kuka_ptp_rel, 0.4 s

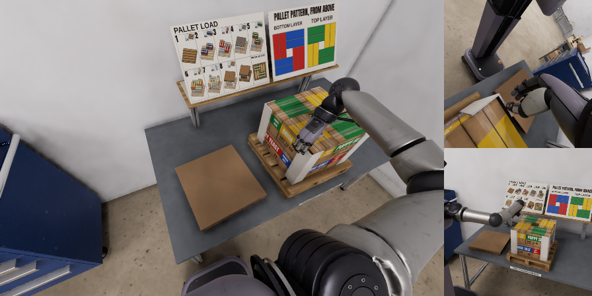R joints 121 94 62 89 -65 -101 -103, 339 -427 311, 2 -14 -99, -22 96 -14, 14, tips 12 26 104, 18 52 105, 4 52 105, -11 53 102. Torso joints 783. Base. Head -23 53. Camera 119 -32 788, 56 -23 -80, -39 -92 0

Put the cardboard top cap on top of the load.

PTP_REL {A1 0.85, A2 -0.27, A3 0.89, A4 -0.22, A5 0.25, A6 -1.55, A7 0.83}
SET_thumb({thumb_x 1.1, thumb_y 0.1, thumb_z -0.1})
